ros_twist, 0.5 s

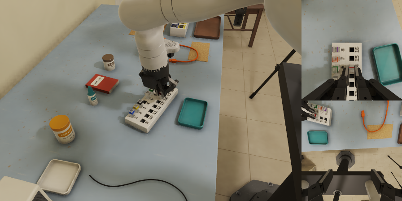R 435 -151 251, 0 0 -100, 0 -100 0, 85. L 627 46 65, -7 -25 -97, -97 23 1, 12. Camera 482 566 547, 24 -67 -70, -95 -30 -3

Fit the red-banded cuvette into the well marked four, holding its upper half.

right_twist: {linear: {x: 0.000, y: 0.000, z: 0.000}, angular: {x: 0.00, y: 0.00, z: 0.00}}
right_gripper: {position: 0.085}
left_twist: {linear: {x: 0.014, y: 0.011, z: 0.093}, angular: {x: 0.00, y: 0.00, z: 0.00}}
left_gripper: {position: 0.008}
